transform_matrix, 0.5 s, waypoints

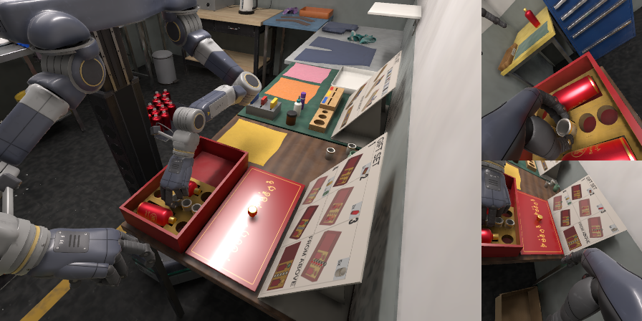R 425 -479 202, 0 0 -100, 65 76 0, 96, tips 15 -12 123, 23 106 124, 6 106 125, -10 40 66, -21 39 60. L 315 -211 52, 1 -1 -100, -17 99 -1, 22, tips 16 -28 124, 24 -65 125, 7 -65 125, -10 -42 56, -22 -41 51. Base. Camera 715 -550 631, -35 66 -66, 88 47 0
right matrix: -0.764 0.645 0.004 0.425 0.645 0.764 0.003 -0.479 -0.001 0.005 -1.000 0.202; gripper: 0.096; thumb: 0.015 -0.012 0.123; index: 0.023 0.106 0.124; middle: 0.006 0.106 0.125; ring: -0.010 0.040 0.066; little: -0.021 0.039 0.060
left matrix: -0.986 -0.168 0.005 0.315 -0.168 0.986 -0.013 -0.211 -0.003 -0.013 -1.000 0.052; gripper: 0.022; thumb: 0.016 -0.028 0.124; index: 0.024 -0.065 0.125; middle: 0.007 -0.065 0.125; ring: -0.010 -0.042 0.056; little: -0.022 -0.041 0.051
base: 0.000 0.000 0.000

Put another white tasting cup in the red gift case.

right ring: -0.010 0.040 0.067; little: -0.021 0.040 0.060
left matrix: -0.986 -0.169 0.005 0.315 -0.169 0.986 -0.012 -0.211 -0.003 -0.013 -1.000 0.050; gripper: 0.031; thumb: 0.016 -0.024 0.124; index: 0.024 -0.069 0.125; middle: 0.007 -0.069 0.125; ring: -0.010 -0.041 0.056; little: -0.021 -0.040 0.052
